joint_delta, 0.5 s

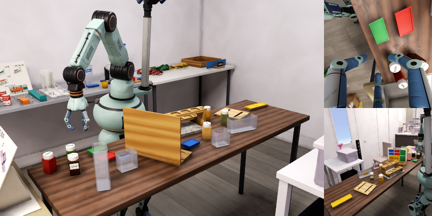R joints 57 28 103 8 46 -14, 253 -413 952, -1 1 -100, 66 -75 -2, 57, tips 0 -37 146, 31 18 147, -32 18 147. Torso joints 282. Base. Camera 1535 -922 1470, -75 59 -31, 62 78 -2

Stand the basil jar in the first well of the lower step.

R500612329495545608501t500499501i500500500m500500500
